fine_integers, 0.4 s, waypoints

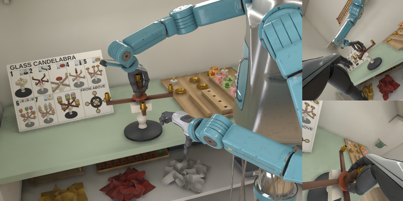R 507 -183 187, 0 0 -100, -37 -93 0, 25, tips 7 26 123, 24 68 126, 6 65 124. L 325 113 173, 39 -37 -84, -62 57 -54, 96, tips 15 12 123, 21 -106 124, 4 -106 125. Base. Camera 171 1050 763, 21 -87 -44, -98 -19 -8
50700,-18349,18652,30823,-5845,-31,2534,723,2608,12326,2420,6788,12576,620,6497,12396,32467,11348,17313,-11235,25857,-7584,9600,1514,1197,12310,2121,-10567,12424,410,-10621,12529,0,0,0

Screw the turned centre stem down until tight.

50845,-18426,18668,30990,-4950,-13,3593,1505,2133,12443,2419,7241,12479,618,7210,12447,32559,11311,17296,-11233,25858,-7580,9600,1513,1197,12310,2122,-10566,12424,410,-10619,12530,-13,-2,-1
